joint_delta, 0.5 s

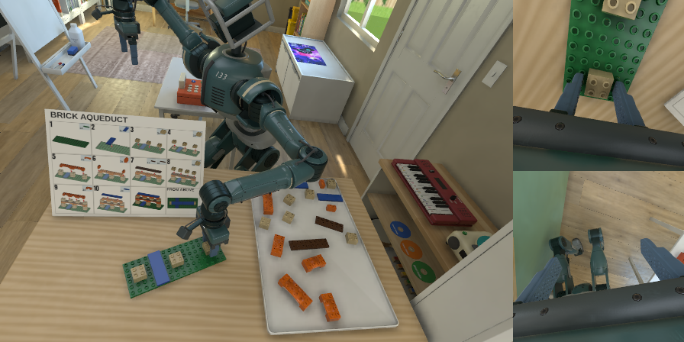R joints 148 47 -116 108 -49 98 -125, 359 -211 1074, 0 0 -100, 0 -100 0, 110. L joints 84 85 -84 91 -90 90 1, 399 521 828, -1 -1 -100, -10 -100 1, 42. Torso joints 267. Base. Camera 645 895 1526, -52 -54 -66, -80 57 17

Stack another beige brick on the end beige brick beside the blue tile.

R500500500501500499500500 L519573534545512552445500 B500500500
